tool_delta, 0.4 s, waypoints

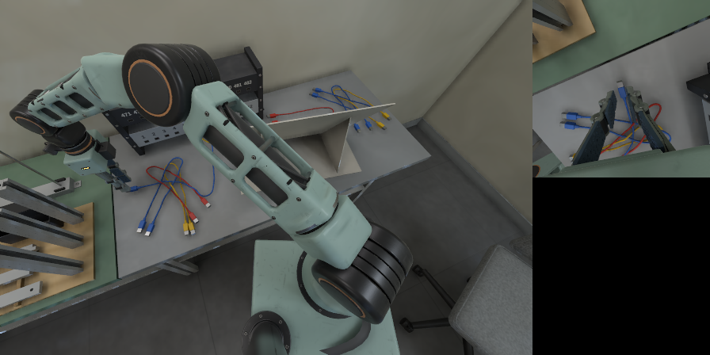R -440 590 312, 0 100 -2, -25 2 97, 22. Base. Camera 1405, 0 87 49, 100 0 0

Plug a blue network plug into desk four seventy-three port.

R490501531499496500500
